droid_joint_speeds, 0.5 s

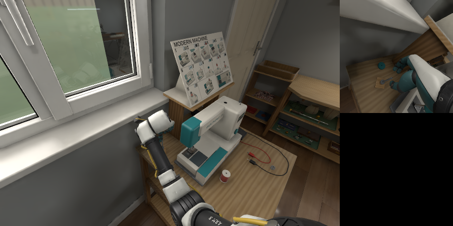R joints 31 5 88 -21 -84 38, 577 -338 847, 4 -4 -100, 73 -68 5, 31, tips 15 24 124, 24 70 125, 6 70 125, -10 40 66, -21 39 60. Torso joints 302. Base. Head -33 34. Camera 101 -51 1415, 66 -45 -61, -54 -84 4

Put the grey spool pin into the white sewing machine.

[-0.09, -0.01, -0.14, -0.02, 0.21, 0.09, 0.67, 0.000, 0.000, 0.000, 0.000, 0.000, 0.000, 0.000, 0.000, 0.000, 0.000, 0.000, 0.000, 0.000, 0.000, 0.000, 0.000, 0.000, 0.000, 0.000, 0.00, 0.00]
